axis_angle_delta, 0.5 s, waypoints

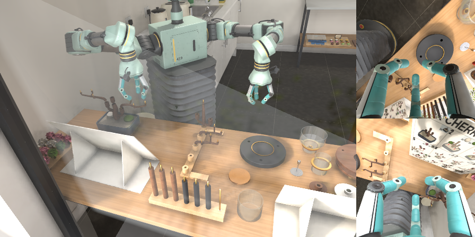R 416 -394 1081, 2 2 -100, -85 -53 -3, 47, tips 0 -32 147, 27 16 146, -28 16 147. L 567 104 960, 0 0 -100, 86 52 0, 33, tips 0 24 146, 21 -12 147, -22 -12 147. Base. Camera 1316 -623 1577, -75 33 -57, 45 89 -8

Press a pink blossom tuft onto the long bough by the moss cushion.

right position: -4.6 -20.1 -1.4; rotation: -0.07 0.12 0.99 17.5; gripper: 4.7; thumb: 0.0 0.0 0.0; index: 0.0 0.0 0.0; middle: 0.0 0.0 0.0
left position: 0.0 0.0 0.0; gripper: 3.3; index: 0.0 -0.1 0.0; middle: 0.0 -0.1 -0.1
base: 0.0 0.0 0.0
